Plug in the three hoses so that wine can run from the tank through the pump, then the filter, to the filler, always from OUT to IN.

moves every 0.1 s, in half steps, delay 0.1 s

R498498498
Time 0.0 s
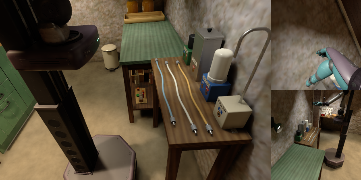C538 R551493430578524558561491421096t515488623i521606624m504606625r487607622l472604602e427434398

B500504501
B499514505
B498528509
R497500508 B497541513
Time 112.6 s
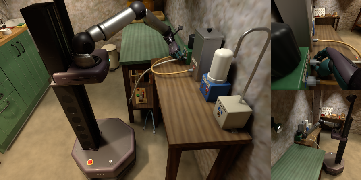C538 R576636511559579484475499403007t511541621i523567627m503558625r489543556l478542551e499550495

hold
hold
hold
hold
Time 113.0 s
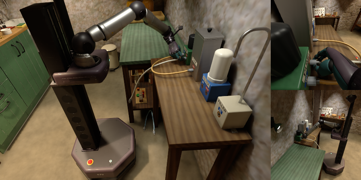C538 R576636511559579484475499403007t511541621i523567627m503558625r489543556l478542551e499550495

hold
hold
hold
hold
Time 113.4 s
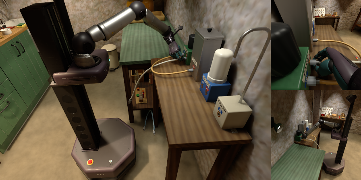C538 R576636511559579484475499403007t511541621i523567627m503558625r489543556l478542551e499550495

hold
hold
hold
hold
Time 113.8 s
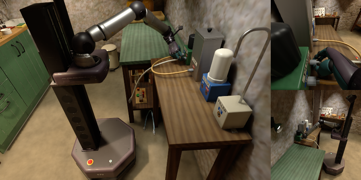C538 R576636511559579484475499403007t511541621i523567627m503558625r489543556l478542551e499550495

hold
R514492503
R506494499
R500496498
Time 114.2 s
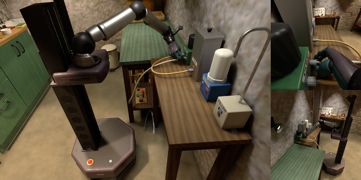C538 R575636511560579484475499403007t511541622i523567627m504558625r489543556l478542551e499549495

R494496497
hold
hold
R496496499
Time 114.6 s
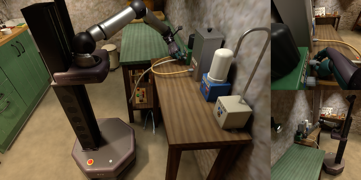C538 R575636511561578485476500403007t512540622i523566627m504557625r489543556l478542551e499548495

hold
hold
Rt508534482i496471489m501481490
Rt507528487i497474491m501484492
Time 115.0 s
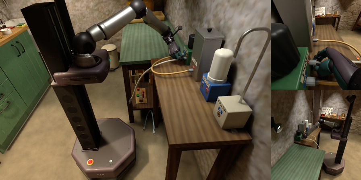C538 R575636511561578485476500403007t512539622i523566627m504557625r489543556l478542551e499548494

Rt507530485i497473490m501483491
R498498500t508535481i497471488m501480489
Rt508539477i495469487m499478488
Rt509541475i494468486m499477487
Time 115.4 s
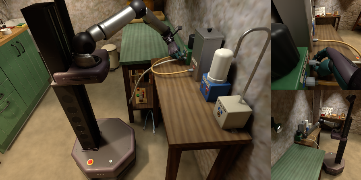C538 R575637511560578485476500403007t513539623i528565627m505556625r489543556l478542551e499548494

hold
R500496500500500500500
hold
hold
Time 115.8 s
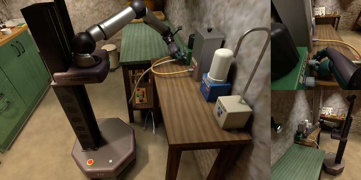C538 R575637511560578485476500403007t514539623i528565627m506556625r489543555l478542551e499548494

hold
hold
hold
hold
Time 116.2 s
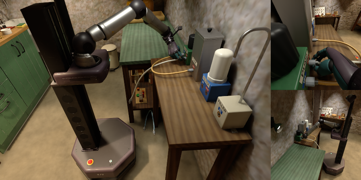C538 R575637511560578485475500403007t514539623i528565627m506556625r489543555l478542551e499548494

hold
hold
hold
hold
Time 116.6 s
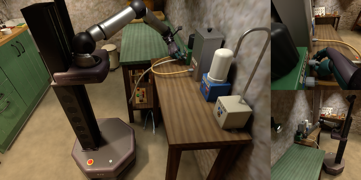C538 R575637511560578485475500403007t514539623i528565627m506556625r489543555l478542551e499548494

hold
hold
Rt508540476i491470487
R502496500t505527487i494479492m499488493r501499502l501499502
Rt502500499i496495497m500506499r501499504l501499503
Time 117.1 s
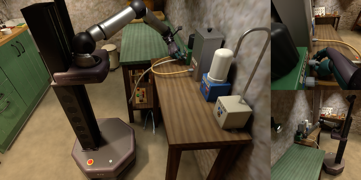C538 R575637511560578484475500403007t514539623i528565627m506556625r489543556l478542551e499548494

Rt501482501i496508498m500517500r501498509l501498507
R502496500t502479501i497509498m500518500r500499506l501498506
Rt501480501i497508499m500516500r500499505
Rt500492501m500506500r500500504l500499502
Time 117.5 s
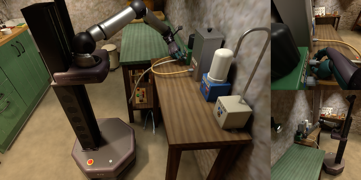C538 R575636512560578485476500403035t515522624i525573625m506573625r490541563l479539558e499548495

Rt500499500i499501500m500500501r500500505
Rt499500501i500499501r499500505l500500501
Rm500498500
R496494499r500500501
